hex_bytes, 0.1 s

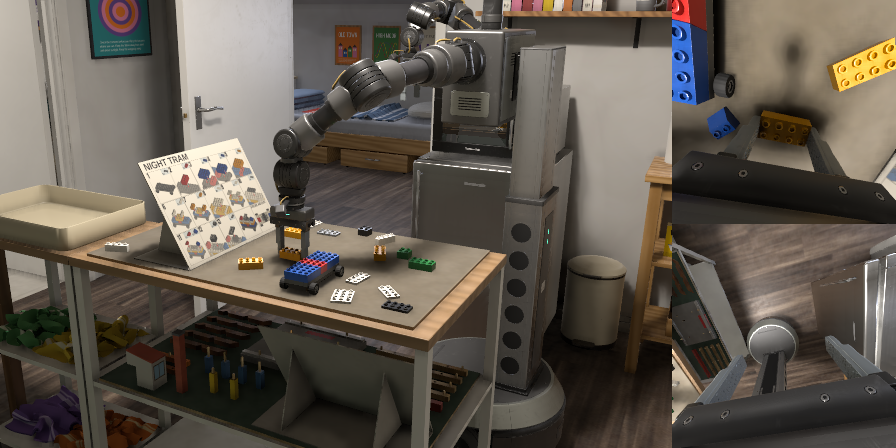R 272 286 2540, 0 100 0, 49 0 87, 110. L -112 599 1714, 0 100 0, -87 0 49, 63. Base. Camera 637, 0 29 96, 100 0 0

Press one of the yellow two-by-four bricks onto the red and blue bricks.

80080080080080080000082D7CD7407FA801736857800800800
